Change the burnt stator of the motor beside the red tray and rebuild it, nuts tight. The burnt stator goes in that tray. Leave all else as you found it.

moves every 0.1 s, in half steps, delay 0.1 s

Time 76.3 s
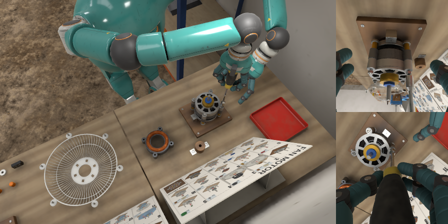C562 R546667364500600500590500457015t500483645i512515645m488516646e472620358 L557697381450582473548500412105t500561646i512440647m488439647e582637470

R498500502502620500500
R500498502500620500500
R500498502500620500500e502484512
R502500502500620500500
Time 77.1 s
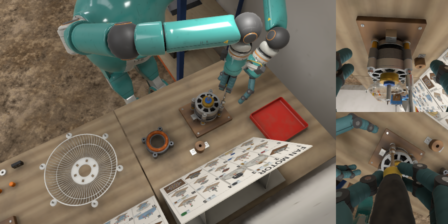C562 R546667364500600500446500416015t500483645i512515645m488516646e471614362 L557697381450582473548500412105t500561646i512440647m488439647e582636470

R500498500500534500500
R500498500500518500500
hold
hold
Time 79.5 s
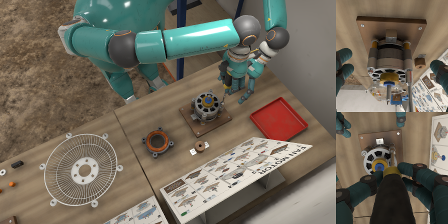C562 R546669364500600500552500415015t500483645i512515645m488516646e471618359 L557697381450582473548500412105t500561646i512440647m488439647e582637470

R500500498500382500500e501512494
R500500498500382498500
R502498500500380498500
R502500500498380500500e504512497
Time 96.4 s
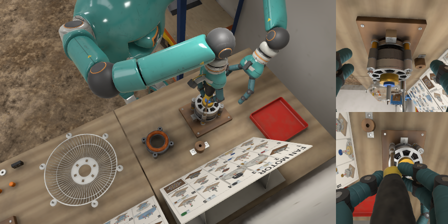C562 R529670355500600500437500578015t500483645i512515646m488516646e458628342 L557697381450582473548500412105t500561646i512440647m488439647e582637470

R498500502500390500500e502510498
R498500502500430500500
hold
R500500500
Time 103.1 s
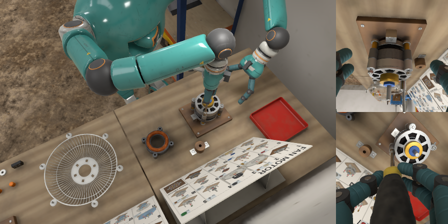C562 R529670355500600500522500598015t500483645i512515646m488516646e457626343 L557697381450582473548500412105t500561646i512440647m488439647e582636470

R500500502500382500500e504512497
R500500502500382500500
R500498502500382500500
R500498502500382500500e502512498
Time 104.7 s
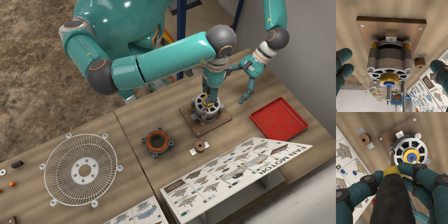C562 R529668355500600500505500600015t500483645i512515646m488516646e458625343 L557697381450582473548500412105t500561646i512440647m488439647e582637470

R498500498500620500500
R498498500500620500500
R498498500502620500500e497480507
R498500500502622500500
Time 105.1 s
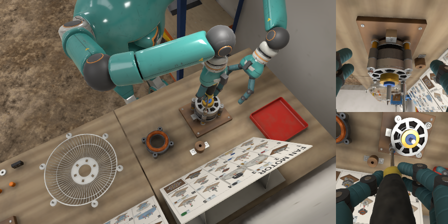C562 R529668355500600500581500558015t500483645i512515646m488516646e456622344 L557697381450582473548500412105t500561646i512440647m488439647e582637470

R498498500500622500500
R498500502500620500500e496480509
R500500502502620500500
R500498502502620500500e496480511
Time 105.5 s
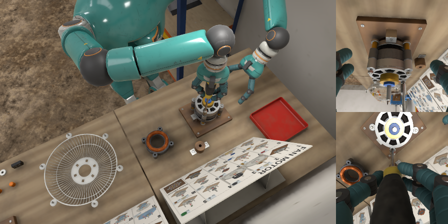C562 R529668355500600499596500472015t500483645i512515646m488516646e455618346 L557697381450582473548500412105t500561646i512440647m488439647e582637470

R500500500502620500500
R500498502500620500500e497476515
R500498502500620500500
R500498502500620500500
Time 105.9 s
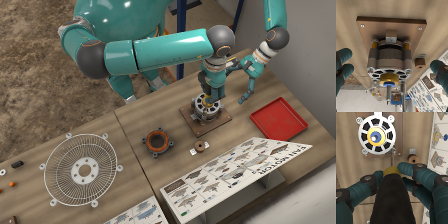C562 R529668355500600500538500407015t500483645i512515646m488516646e454614348 L557697381450582473548500412105t500561646i512440647m488439647e582637470

R500500500502616500500e500480514
R500500502502600500500
R502498502500578500500
R500500500500554500500
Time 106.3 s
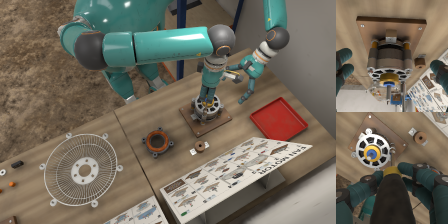C562 R529668355500600500457500410015t500483645i512515646m488516646e454610351 L557697381450582473548500412105t500561646i512440647m488439647e582637470

R500500500500534500500
R500500500500518500500
hold
hold
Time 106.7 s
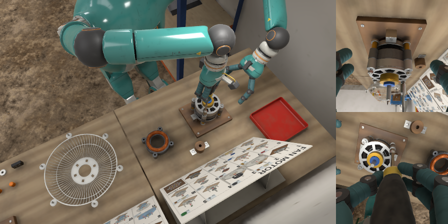C562 R529668356500600500432500426015t500483645i512515646m488516646e454609352 L557697381450582473548500412105t500561646i512440647m488439647e582637470

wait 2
R500502500
R500504500
R500506498
R500506498e500498502
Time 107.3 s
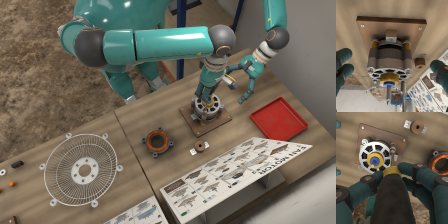C562 R529668356500600500433500426015t500483645i512515646m488516646e454609352 L557697381450582473548500412105t500561646i512440647m488439647e582637470

R500508500e501496504
R500508500
hold
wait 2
R500502498
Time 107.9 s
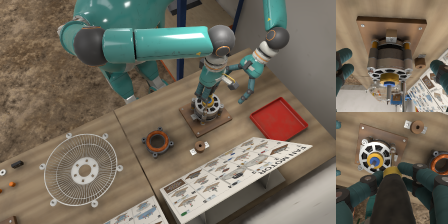C562 R529668356500600500432500426015t500483645i512515646m488516646e454608352 L557697381450582473548500412105t500561646i512440647m488439647e582637470

R500496498
hold
R500496500
R498500500
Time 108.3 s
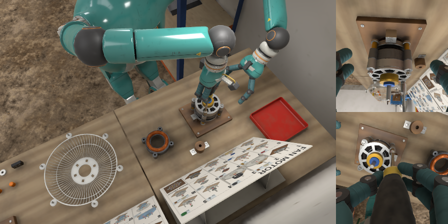C562 R529668355500600500432500426015t500483645i512515646m488516646e454608352 L557697381450582473548500412105t500561646i512440647m488439647e582637470

R500502500
R500506500
R500506500
R500504500
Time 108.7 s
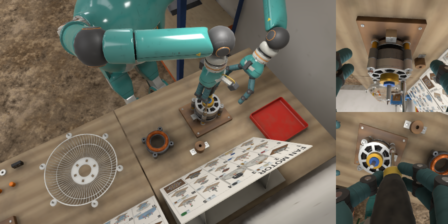C562 R529669355500600500433500426015t500483645i512515646m488516646e454608352 L557697381450582473548500412105t500561646i512440647m488439647e582637470

R500502500
hold
hold
hold
R500500500500452500500
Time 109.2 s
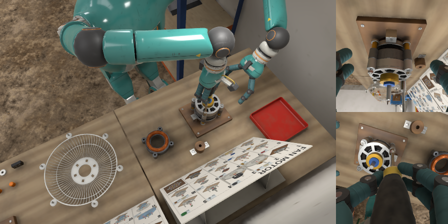C562 R529670355500600500433500426015t500483645i512515646m488516646e454609352 L557697381450582473548500412105t500561646i512440647m488439647e582637470

R500500500500402500500e500518486
R498500498498384500500
R498500498498382500500
R500500498500382500500e502520487
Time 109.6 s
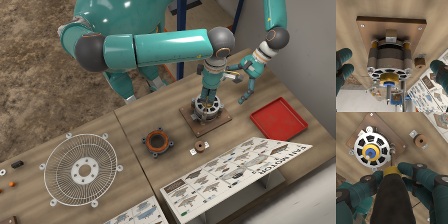C562 R529669355500600500483500401015t500483645i512515646m488516646e454612349 L557697381450582473548500412105t500561646i512440647m488439647e582637470

R500500498500380500500
R500500498498380500500
R500500498498382500500e502518489
R500500500500382500500
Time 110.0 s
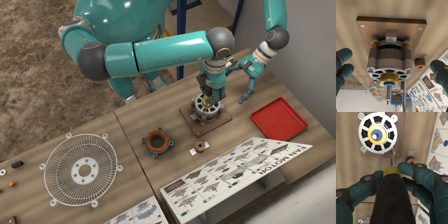C562 R529669355500600500566500425015t500483645i512515646m488516646e455617346 L557697381450582473548500412105t500561646i512440647m488439647e582637470

R502500500500382500500e503514493
R502500498500382500500
R502498500498382500500
R502500500498382500500e503518493
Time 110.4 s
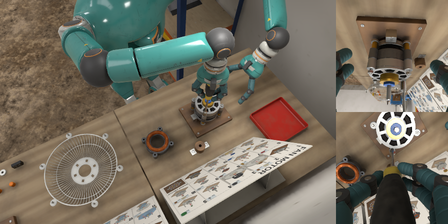C562 R529669355500600500600500502015t500483645i512515646m488516646e455620344 L557697381450582473548500412105t500561646i512440647m488439647e582637470

R502500500500382500500
R500500500500382500500e505514495
R502500502498380500500
R500500502498380500500e506514497
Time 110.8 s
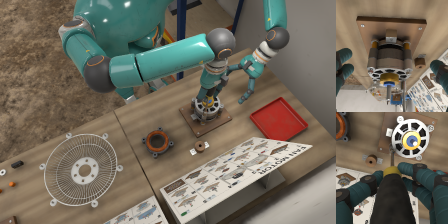C562 R529669355500600500562500579015t500483645i512515646m488516646e456624343 L557697381450582473548500412105t500561646i512440647m488439647e582637470

R500500502500382500500
R500498502500382500500e504512497
R500498502498382500500
R500500502498382500500e502510498
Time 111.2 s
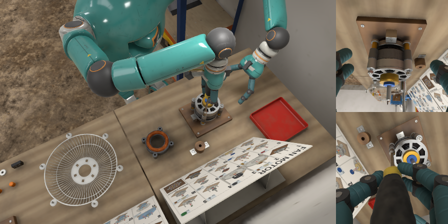C562 R529669355500600500478500597015t500483645i512515646m488516646e457627342 L557697381450582473548500412105t500561646i512440647m488439647e582637470

R500500502500382500500
R500500502500382500500
R500498500500390500500e506510499
R500492500500430500500
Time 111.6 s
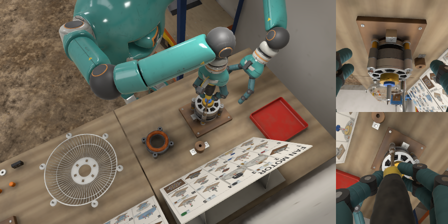C562 R530669355500600500411500545015t500483645i512515646m488516646e459630342 L557697381450582473548500412105t500561646i512440647m488439647e582637470

R500484502500482500500
R500486502500546500500
R500494500500594500500e497482505
R500500498500616500500
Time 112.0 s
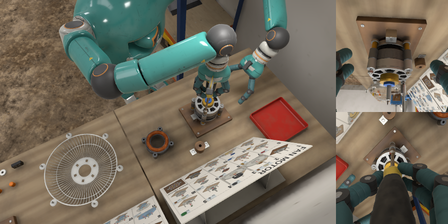C562 R530667356500600500408500539015t500483645i512515646m488516646e459629342 L557697381450582473548500412105t500561646i512440647m488439647e582637470

R500498498500620500500
R500502498502620502500e494488503
R500500498502620500500
R498498498500620500500
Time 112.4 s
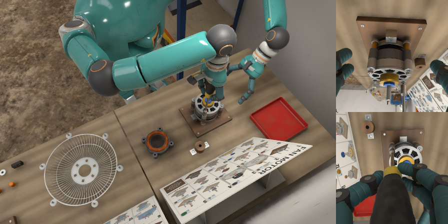C562 R530667355500600500462500593015t500483645i512515646m488516646e458626343 L557697381450582473548500412105t500561646i512440647m488439647e582637470

R498498498500620500500e497484505
R500498498500620500500
R500498500502620500500e493482505
R498500500502620500500
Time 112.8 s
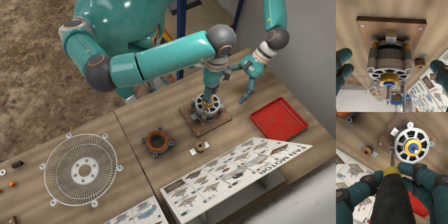C562 R529667355500600500549500587015t500483645i512515646m488516646e457623344 L557697381450582473548500412105t500561646i512440647m488439647e582637470

R498500500500622500500e493480507
R498500500500620500500
R498498500502620500500
R498500500502620500500e496480509
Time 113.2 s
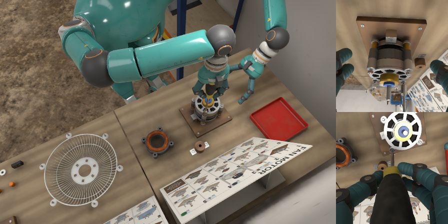C562 R529667355500600499599500516015t500483645i512515646m488516646e456620345 L557697381450582473548500412105t500561646i512440647m488439647e582637470

R500498500500620500500
R498498502500620500500
R500500502502620500500e496480511
R500500502502620500500
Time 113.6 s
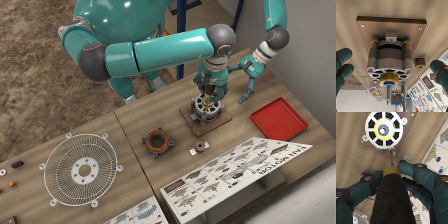C562 R529667355500600500574500433015t500483645i512515646m488516646e455616347 L557697381450582473548500412105t500561646i512440647m488439647e582637470

R500498502500620500500
R500500502500620500500e499476516
R500498502500618500500
R500498502500600500500
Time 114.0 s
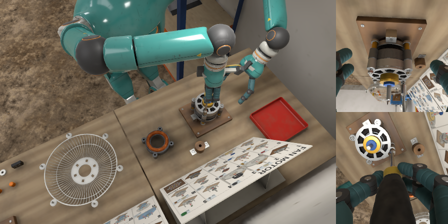C562 R529667355500600500494500400015t500483645i512515646m488516646e454611350 L557697381450582473548500412105t500561646i512440647m488439647e582637470

R502500500502578500500
R500500498500554500500e500488510
R500500500500534500500
R500498502500518500500
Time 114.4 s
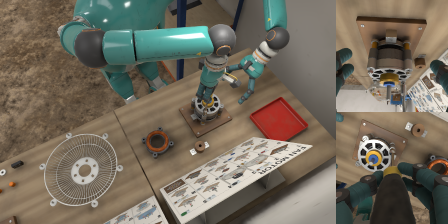C562 R529667355500600500438500421015t500483645i512515646m488516646e454608352 L557697381450582473548500412105t500561646i512440647m488439647e582637470

hold
hold
hold
hold
R500504500
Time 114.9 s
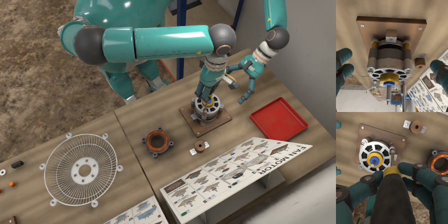C562 R529667355500600500432500426015t500483645i512515646m488516646e454608353 L557697381450582473548500412105t500561646i512440647m488439647e582637470

R500508500
R500510500
R500508500
R500504500
